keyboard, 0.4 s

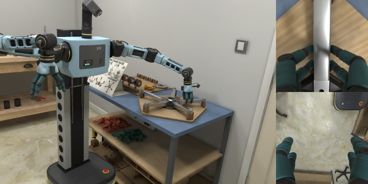R -379 353 1013, 0 100 0, 68 0 74, 112, tips 19 -66 131, 19 66 131, -19 66 131, -19 -66 131. L 417 582 1650, 15 99 2, 8 1 -100, 24, tips 19 20 130, 19 -20 130, -19 -21 131, -19 21 131. Base. Camera 1398, 2 31 95, 100 -7 0

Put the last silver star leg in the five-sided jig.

L> f1 s1 z7 thumb 0 20 6 index 0 -34 15 middle 0 -36 16 ring 0 35 15
